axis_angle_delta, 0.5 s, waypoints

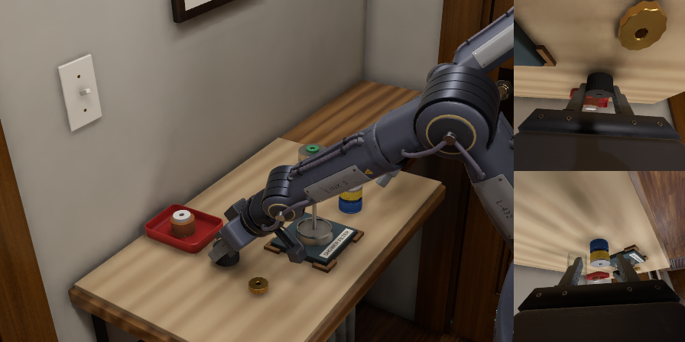R 459 -69 944, 44 47 -76, -72 69 0, 61. L 635 228 904, 64 -14 -76, 22 98 0, 45. Camera 92 1058 1627, 43 -76 -50, -88 -47 -5

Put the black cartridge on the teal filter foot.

right position: 0.0 0.0 0.0
left position: -7.2 -7.3 16.4; rotation: 0.03 -0.02 -1.00 13.4; gripper: 4.2
